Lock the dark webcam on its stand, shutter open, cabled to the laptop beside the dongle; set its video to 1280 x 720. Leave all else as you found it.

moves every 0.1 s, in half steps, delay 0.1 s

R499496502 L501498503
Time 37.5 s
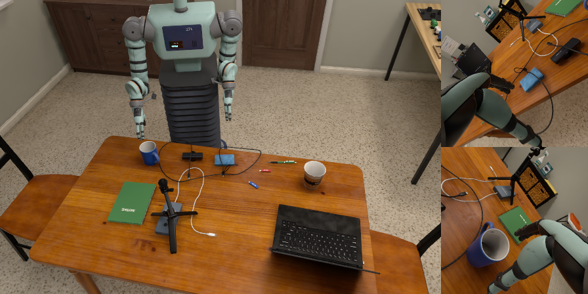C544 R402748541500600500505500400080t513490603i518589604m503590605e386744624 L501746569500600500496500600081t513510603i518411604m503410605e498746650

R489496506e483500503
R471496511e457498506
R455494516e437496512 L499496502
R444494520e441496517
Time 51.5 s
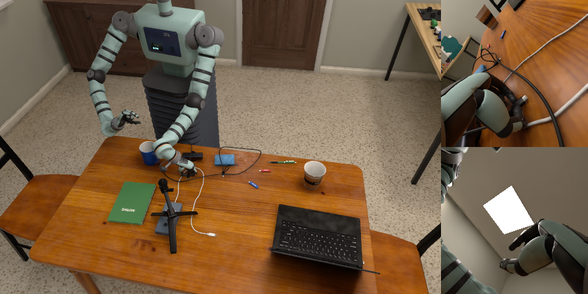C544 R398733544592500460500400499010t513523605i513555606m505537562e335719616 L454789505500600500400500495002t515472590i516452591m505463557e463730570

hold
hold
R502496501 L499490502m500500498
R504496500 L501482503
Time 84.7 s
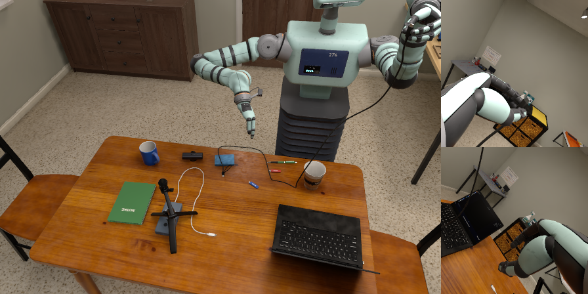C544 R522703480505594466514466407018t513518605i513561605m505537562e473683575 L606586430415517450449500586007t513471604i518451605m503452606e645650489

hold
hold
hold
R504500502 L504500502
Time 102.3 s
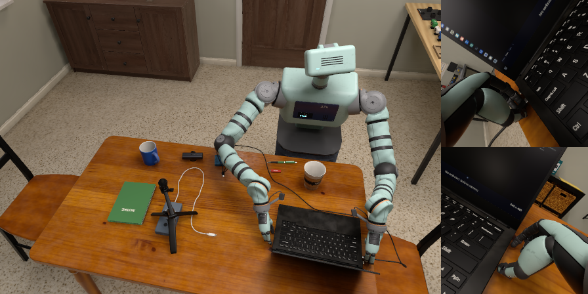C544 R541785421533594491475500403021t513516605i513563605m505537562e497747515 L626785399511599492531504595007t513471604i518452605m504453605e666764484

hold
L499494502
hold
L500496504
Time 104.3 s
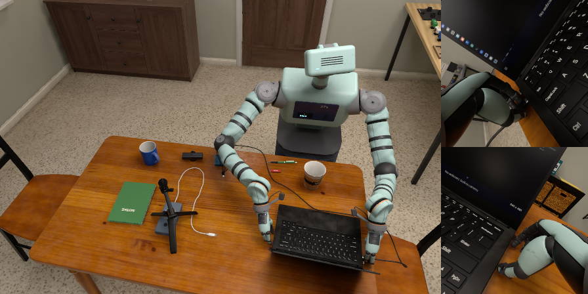C544 R541785421533594491475500403021t513516605i513563605m505537562e497747515 L626785399511599492531504595007t513471604i518451605m504452605e666765484

L500498504
hold
L499498502
L499498502
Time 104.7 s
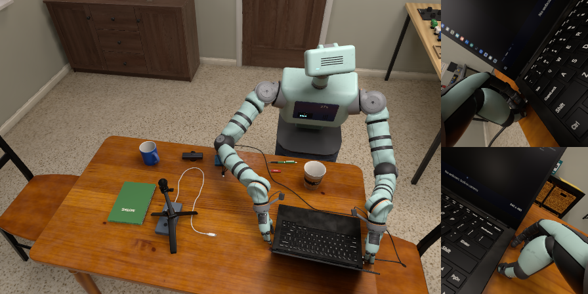C544 R541785421533594491475500403021t513516605i513563605m505537562e497747515 L626785399511599492531504595006t513471604i518451605m504452605e666765484

L499498502
L498496499
hold
L499494502
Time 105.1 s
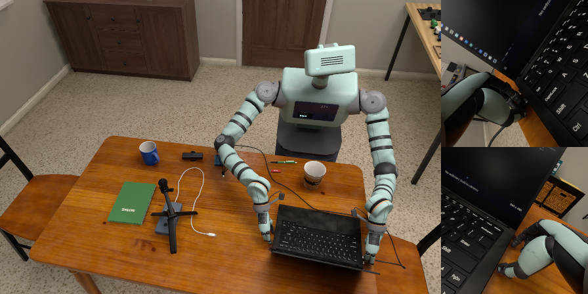C544 R541785421533594491475500403021t513516605i513563605m505537562e497747515 L626785398511599492531504595007t512471604i518452605m504452606e666764484

hold
L501492503
L500492504
hold
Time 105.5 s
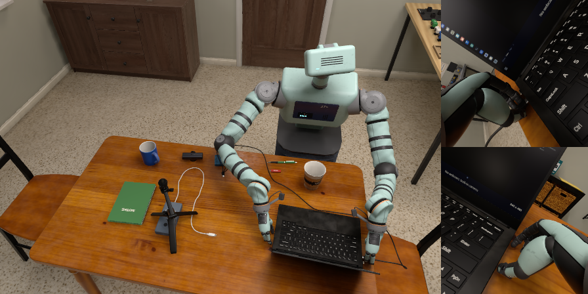C544 R541785421533594491475500403021t513516605i513563605m505537562e497747515 L626785399511599492532504595007t513471604i518451605m504452606e666764484

L499496506
L501498507
L500498504
L497498501t503482494i498512496
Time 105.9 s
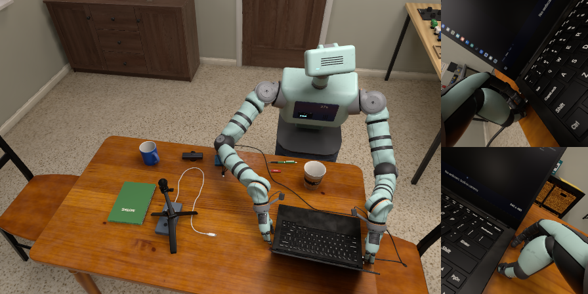C544 R541785421533594491475500403021t513516605i513563605m505537562e497747515 L626785399511599492531504595006t513470604i518451605m504452606e666765484

hold
L496496503
Lt502481493i500510496
hold
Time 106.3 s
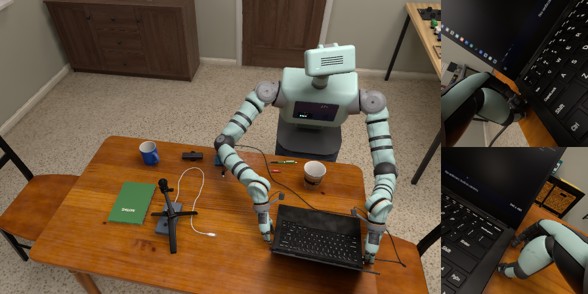C544 R541785421533594491475500403021t513516605i513563605m505537562e497747515 L626785399511599492531504595007t513471604i516452605m504452605e666765484

hold
hold
L496496503
L494496504
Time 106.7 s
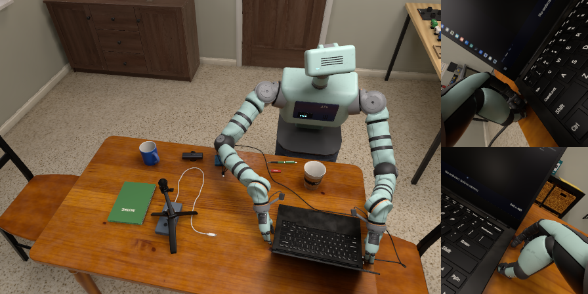C544 R541785421533594491475500403021t513516605i513563605m505537562e497747515 L626785399511599492531504595007t512471604i517451605m504452605e666765484

R502498501 L493496506
L493496506
L493496506
hold
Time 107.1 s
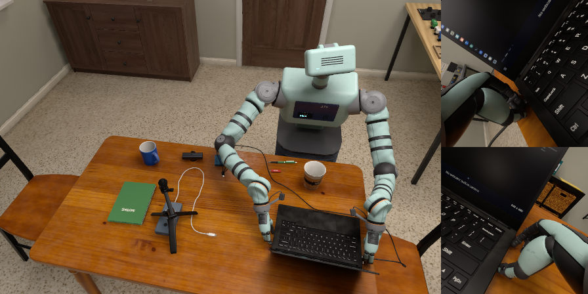C544 R541785421533594491475500403021t513515605i513563605m505537562e497747514 L625785399511599492531504595007t512471604i517451605m503452605e666765484

hold
L496496503500500500500
hold
hold
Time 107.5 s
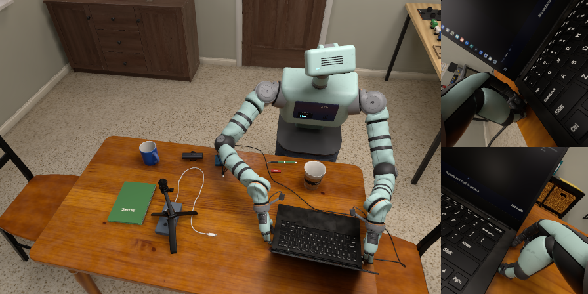C544 R541785421533594491476500403021t512516605i513563605m505537562e497747514 L625785399512599492531504595007t512471604i517451605m503452605e665765484

hold
L501496503
L504496502
Rt501501500 L504498500505500498500
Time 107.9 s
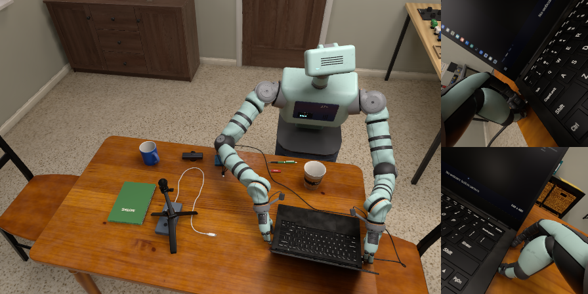C544 R541785421533594491475500403021t513516605i513563605m505537562e497747514 L625785399512599493531503595007t513471604i517451605m504452605e666765484

L505498498510500498500
L505496498507500499500
hold
hold
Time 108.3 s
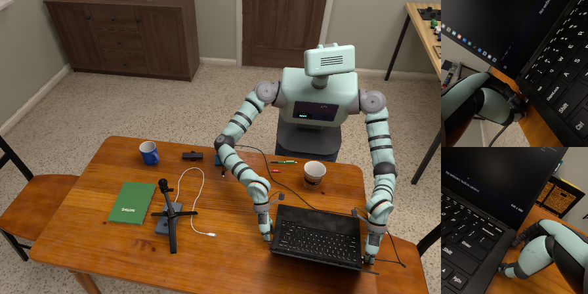C544 R541785421533594491476500403021t513516605i513563605m505537562e497747514 L626785399512599497531499595007t513471604i517451605m504452605e665763482

hold
L500498504500490500500
L501498507501482503500
L501498507500480504500
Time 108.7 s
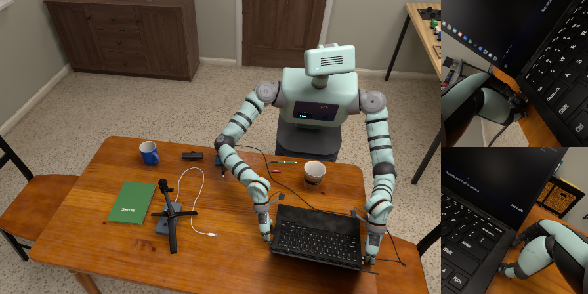C544 R541785421533594491476500403021t513516605i513563605m505537562e497747514 L626785399512599498525499597006t513471604i517451605m504452605e664763483

L502498505500480504500
L501498503501488503500
L501496503
hold
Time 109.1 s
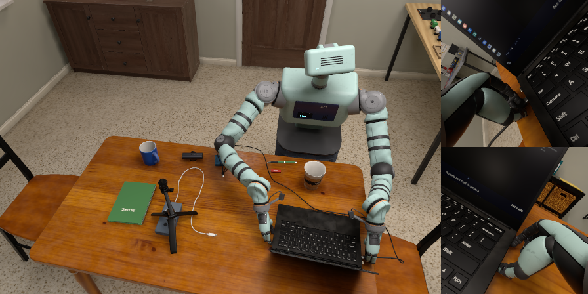C544 R541785421533594491476500403021t513516605i513563605m505537562e497747514 L626785400510600500516499599006t513471604i517451605m504452605e662764483

hold
L502496501500510500500
L500496500500520500500
L502496501500514500500t500481492i500511496m500508497
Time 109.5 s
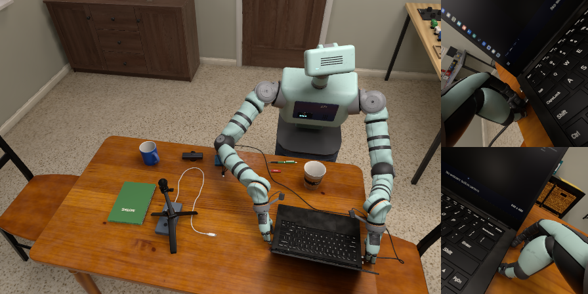C544 R541785421533594491476500403021t512516605i513563605m505537562e497747514 L626785399510600499524499597006t513471604i517451605m504452605e663764483

hold
Ri499500500
hold
Lt501482493m501509495
